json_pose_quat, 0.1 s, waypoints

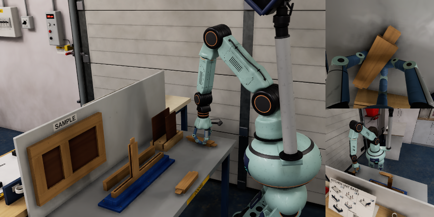R 283 -220 15, 0 -1 -100, 51 86 -1, 32, tips 0 -37 146, 7 16 139, -6 16 139. Base. Camera 135 1544 839, 19 -92 -33, -98 -19 -4
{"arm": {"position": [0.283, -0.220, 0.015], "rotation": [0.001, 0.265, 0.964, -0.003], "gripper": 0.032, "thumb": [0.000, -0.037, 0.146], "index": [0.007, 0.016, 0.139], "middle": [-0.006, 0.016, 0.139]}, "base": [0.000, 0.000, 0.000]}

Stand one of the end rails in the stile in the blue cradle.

{"arm": {"position": [0.284, -0.220, 0.016], "rotation": [0.002, 0.266, 0.964, -0.003], "gripper": 0.017, "thumb": [0.000, 0.002, 0.127], "index": [0.004, -0.011, 0.130], "middle": [-0.002, -0.012, 0.129]}}
